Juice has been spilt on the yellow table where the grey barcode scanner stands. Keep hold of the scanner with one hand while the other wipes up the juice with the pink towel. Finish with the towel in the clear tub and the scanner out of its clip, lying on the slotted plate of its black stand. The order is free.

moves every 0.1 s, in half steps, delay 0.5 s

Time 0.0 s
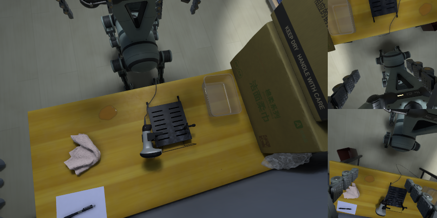C575 R450624364500600500597500525116e382594405 L524627373500600500403500475116e576592434

hold
R498504496499504497500 L499504494498500499500
R495510490500508493500 L497510486496502500496e506508487
R490520482499514487500 L493518470493504500500
R487530473497522482500 L489528453488508500492
R481536467495526478500 L484536443484510499500
R480536464495528478500 L483540437481510500497
R482536465496528476500 L485542434481510500500e498508477
R484536466496526476500 L485542434481510500496e495508478
R482536465496528476500 L485542434481510500500e496510476
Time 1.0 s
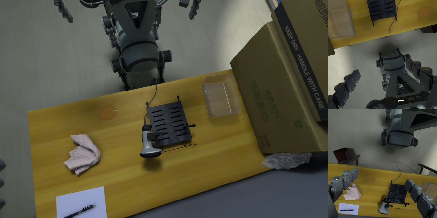C575 R448628360509600498599491514116e377598405 L522631366500600494402499478108e577594430

R482534465495528478500 L485542434481510500496
R482534465495528478500 L485542434481510500500
R480536464495528478500 L485542434479510499496
R480536464495526478500 L483542433479510499500
R482536465496526476500 L482542434481510500497e493512474
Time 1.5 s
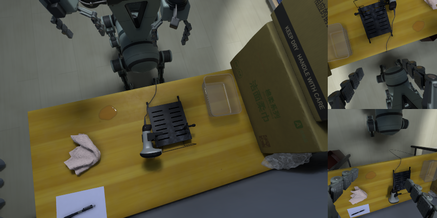C575 R443638350530595489594469489116e363612406 L518643348499598478401497488101e576597423

R482536465496528476500 L484542435481510500500e491510473
R481534467495528478500 L485540434481510500496e494514472
R481534467495528478500 L485540434481510500500e493518470
R480536464495528478500 L485542434479510499497e492520469
R480536464495528478500 L483542433479510499500e490520470
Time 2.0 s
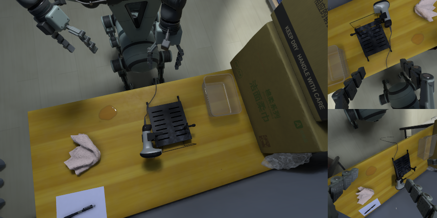C575 R438648340546586476579448467116e351630407 L514654330497592462400496498090e575601414

R480536464496528476500 L485542434481510500497e489520469
R480536464496528476500 L484540435481510500500
R480536464497528479500 L483540437481510500500
R480536464497528479500 L481542443486508500500
R480536464495528478500 L482542450490504501500
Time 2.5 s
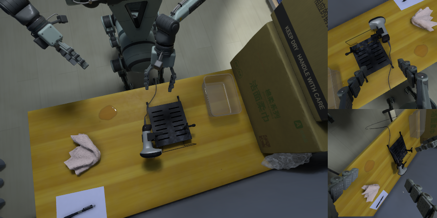C575 R432659329555571457551430451116e345657405 L509667310493583445400498509081e572606405

R479536466495528478500e521584516 L482540458493502500500e474518470
R479534466497528479500 L481538467e472516473
R482534465498526477500 L484530476e477516476
R482534465496526476500 L489520484e486512484
R493526462501524479500 L494510491e493506493
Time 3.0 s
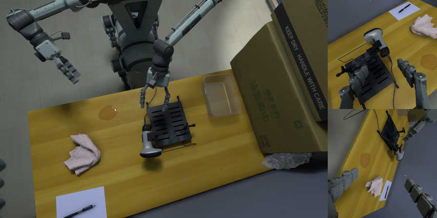C575 R427668320556558441523420444116e349690402 L505678295490576436401500516080e567613396

R510512459511520483500
R524500458519514488500
R532490461523508491500
R534484465524504492500e481404452
R529486469523504493500e501434446
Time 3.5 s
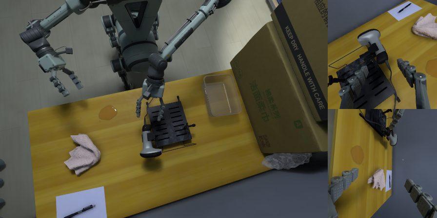C575 R423677310551545427491418443116e355706406 L501685289489575435401500516080e562617390

R524488470520504494500e524484440
R525488471519502493500e545518429
R531486470520502491500e556522422
R539482461525504490500e568510411
R549480453531506489494
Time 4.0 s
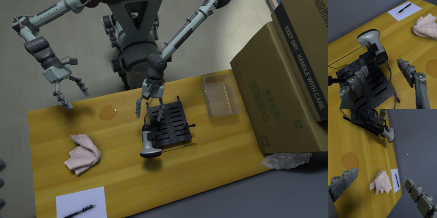C575 R431675298549556434478434428116e352686394 L501685289489575435401500516080e562617390

R556482453533506490500
R562486459533506490472
R574492466534506488500
R584498473534506488460
R589500476531506489468
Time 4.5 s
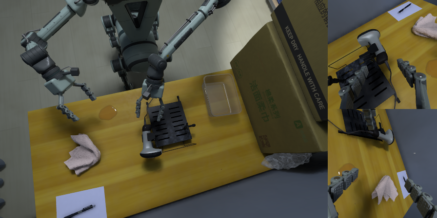C575 R442671288553567448470457415116e369689370 L501685289489575435401500516080e562616390

R589500476531508489460
R589502476534508488473
R589502476534506488463
R590502474532506487500
R589504476531508489466
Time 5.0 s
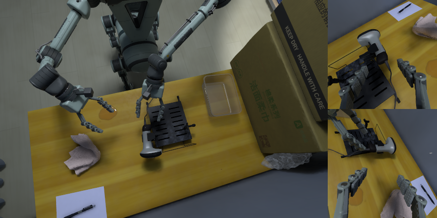C575 R465669279558575469463490408059e392682352 L501685289489575435401500516080e562616390

R585510478525506490500
R581516480517504492500
R578528485508504495500
R575536491
R570540490
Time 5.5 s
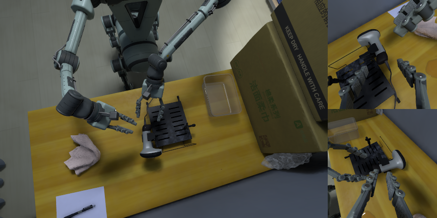C575 R490670273565576490459524412002e417671343 L501685289489575435401500516080e562616390

R566538490
R549528493
R531518496
R512510496
hold
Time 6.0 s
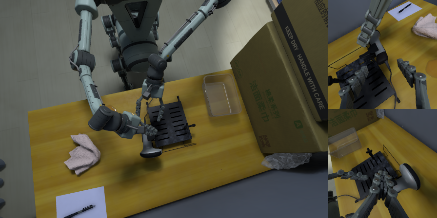C575 R509677270566575494458530414000e433668342 L501685289489575435401500516080e562616390

R498500499501500498500
hold
R500500500500500500500
L499504497500500500497
L499514487
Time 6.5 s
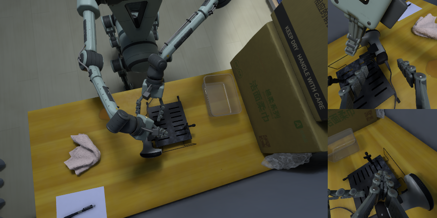C575 R517682269566574493458530414000e439668343 L501685289489575435401500516080e562616390

R498502499 L498524477
R499506497 L498532473
R501506498 L497532472500500500500
R502506501e504508500 L496532473
R500506500e506510502 L496528476500500500460
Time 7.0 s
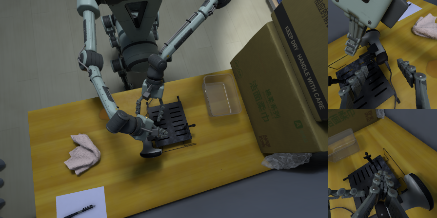C575 R516682269567574494458530414000e439668343 L501686288489575435401500516080e562618389

R501508498 L496522481500500500460
R501508498 L497518486500500500460
R502506501 L500508493497500501460
R502506501 L501502498498500499460
R501506498 L501500498500500500490
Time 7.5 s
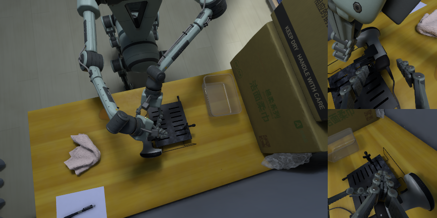C575 R516683269567574494458530414000e439670343 L500694281489576436401500516071e558625384

R499506497 L500500500500500500490
L500500500500500500490
R500506500
R502514501
R502522501
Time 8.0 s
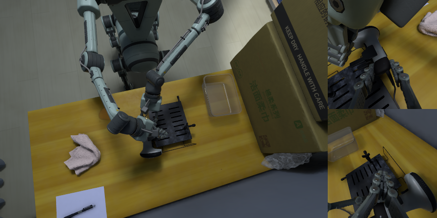C575 R517685269567574494458530414000e440671343 L499697279489576435401500517040e557627382

R500526500
R500526500
R498530499
R496528500 L501502498
R494522498
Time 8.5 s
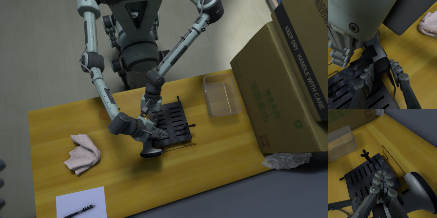C575 R517688269567574494458530414000e439673343 L499697279489576435401500517039e557627382

R494516498
hold
hold
hold
hold
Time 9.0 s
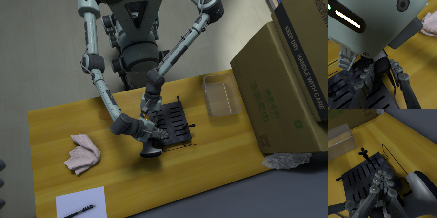C575 R518692269568573493459530414000e439676344 L500697279489575435401500517039e557627382

hold
hold
L499504497
hold
hold
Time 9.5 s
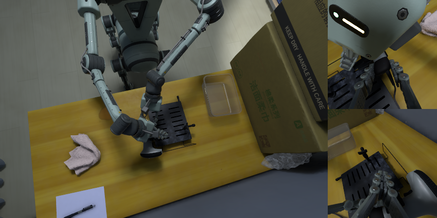C575 R518693269568573493459530414000e439676344 L500697279489575435401500517039e557627382

L498498499496500500500
L498492499491500499500e493482507
L497490498491500499500
L492490497494500498500
L478494498496500500500
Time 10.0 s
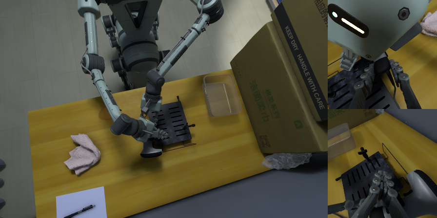C575 R518693269568573493459530414000e439676344 L500697279489575435401500516039e557627382

L464498496
R494506498 L454498494
R494502498 L450498492e460502489
R494494498 L454498494e460500491
R496486500 L461498494
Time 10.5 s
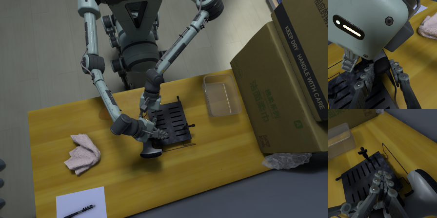C575 R518693269567574494459530414000e439676344 L497695278490572431401502516039e555624383

R496484500 L478500498
R497484498
R498488499 L500498500
R500490500
R501488503
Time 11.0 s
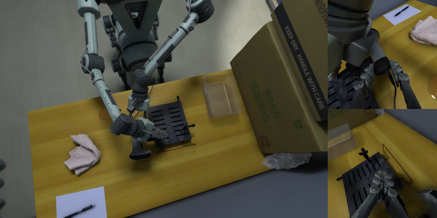C575 R518690269567574494459530414000e439674343 L485695277490572431401502516039e545626380

R502490501
R500494500
R500494500
R500488500
R497484501
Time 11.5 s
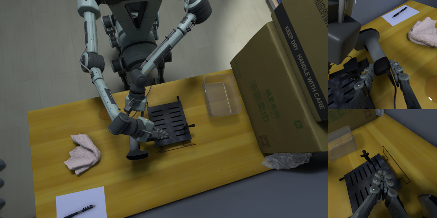C575 R517687269567574494458530414000e440671343 L484695277490571431401502516039e545626380

R485476502
R466468502 L500498500498500499500
R445452505
R427442506500500500510
R418444502499500502509
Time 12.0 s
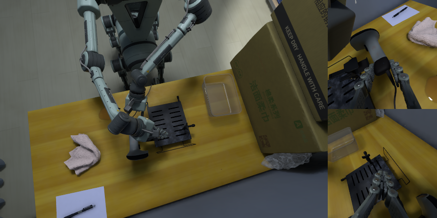C575 R517683269567574494458530414000e440669343 L484695277490571431401502516039e545626380

R415458496498500506528 L500496500
R409480487497500512500 L501478498
R402500478494502517540 L503454499
R400508475491502518540 L506428502
R401508473491502518540 L511412505e513468520
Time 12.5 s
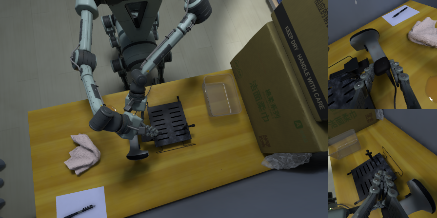C575 R501671269566574493458529414000e430666342 L484695277490571431401502516039e545625380

R398508473491502518540 L528422515497506501500e536464530
R398508473490502520540 L546448529494514501500e567470536
R401508473492502521540 L565476543492520502500e597480545
R403508474493502519540 L576494555490524501500e612490555
R405520478493502515530 L581504563490524501500e618504561
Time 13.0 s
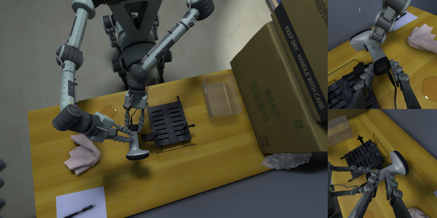C575 R474670264555583487453517413028e418660343 L486680277490571431401502516039e547621383

R411536479494502510500 L581504563493524500500e616516564
R419556482 L582506561493526500500e611530568
R427566484 L582506561493526500500e606542572
R428572487499500502500 L584506562492526502500e601556576
R429568488 L578504559492526502500e591564577
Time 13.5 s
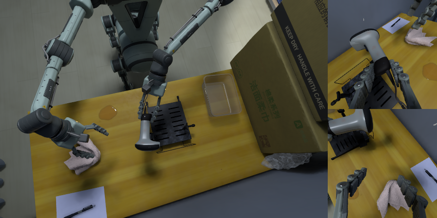C575 R444674256540589479450502413100e410656345 L505673292474565428407503536039e573616396

R444556491 L563504550493520500500e566558563
R462538493 L544504535496514500500e541542543
R479520496 L523502517
L507502504
R500500500
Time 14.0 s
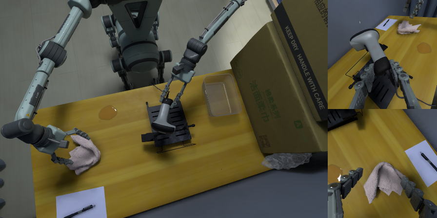C575 R426691252538590478450500413100e402663346 L526674307458559431417506556039e602629417

hold
hold
hold
hold
L499498502
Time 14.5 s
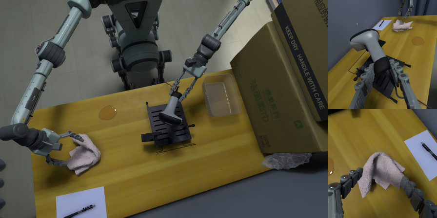C575 R420696251538590478450500414100e400664347 L532674311454558433421507561039e607634423

hold
hold
hold
hold
hold
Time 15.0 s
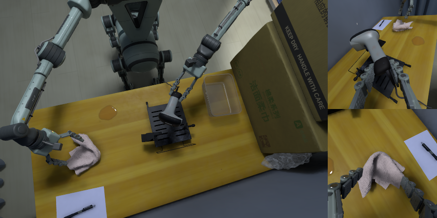C575 R420696251538590478450500414100e400665347 L531674312454558433421507561039e607634423

hold
hold
hold
hold
hold
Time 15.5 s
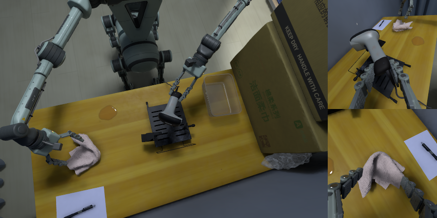C575 R420696251538590478450500414100e400665347 L531674312454558433421507561039e607634423

hold
hold
hold
hold
hold
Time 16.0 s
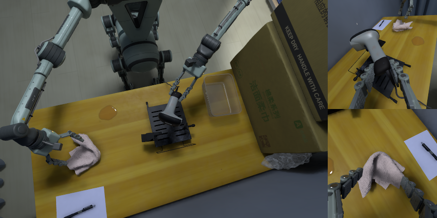C575 R420696251538590478450500414100e400665347 L531674312454558433421507561039e607634423

hold
hold
hold
hold
hold
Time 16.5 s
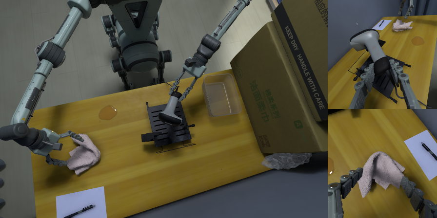C575 R420696251538590478450500414100e400665347 L531674312454558433421507561039e607634423

hold
hold
hold
hold
hold
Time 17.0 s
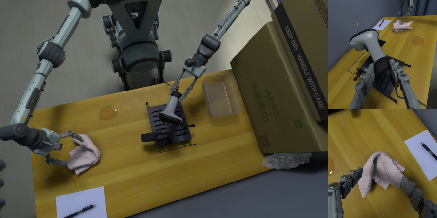C575 R420696251538590478450500414100e400665347 L531674312454558433421507561039e607634423

hold
R504520498
R508540495
R511554493
R511556493
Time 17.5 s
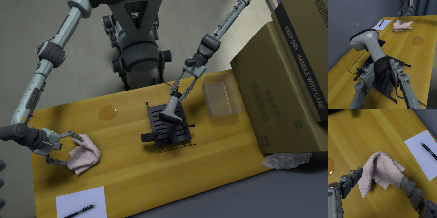C575 R420696251538590478450500414100e400665347 L531674312454558433421507561039e607634423

R507550497
R501540498500500500460
R500530500500500500460
R500526500500500500490
R497518501500500500490
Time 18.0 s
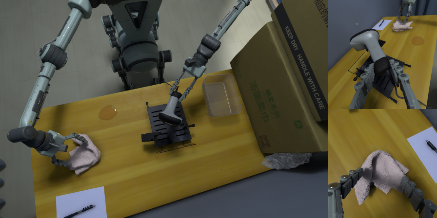C575 R423708250538590478450500414100e401670347 L531674312454558433421507561039e607634423

R498512499500500500490
R497510498499502502490
R498510496498502503490
R498508496498500503490
R498506496499500502490
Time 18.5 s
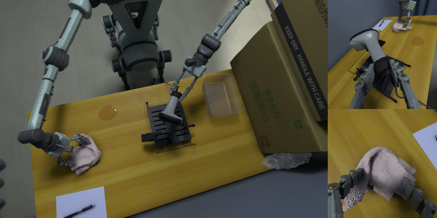C575 R423713250539589478450501413092e401673347 L532674312454558433421507561039e607634423

R496508495499500502490
R496508495498500503490
R498510496498502503490
R498512496498502503490
R496512495498500503490
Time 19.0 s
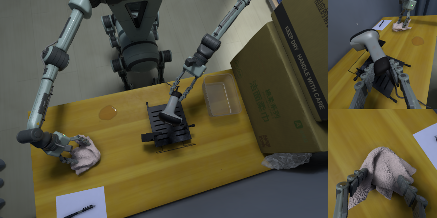C575 R423712251539589479450502413080e401673347 L532674312454558433421507561039e607634423

R496514495499500502490
R498516496499502502490
R498516496498502503490
R495516497498500503490
R495518497501500503490
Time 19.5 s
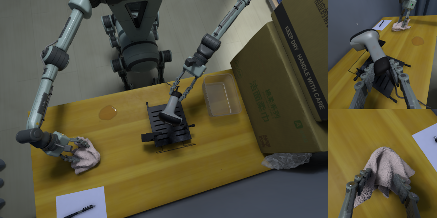C575 R423711250539590478450501413059e401672347 L532674312454558433421507561039e607634423

R495518497501502503490
R496518495498502503490
R495518497498500503490
R495518497501500503490
R495518497501502503490
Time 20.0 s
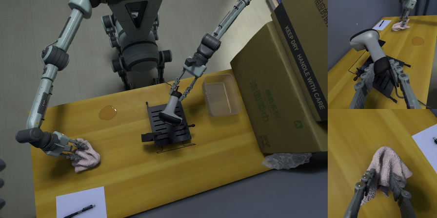C575 R423711251539589479450501413035e401672347 L532674312454558433421507561039e607634423

R495518497501502503490
R495518497501500503490
R497518498501500503490
R497518498501500503490
R496514500
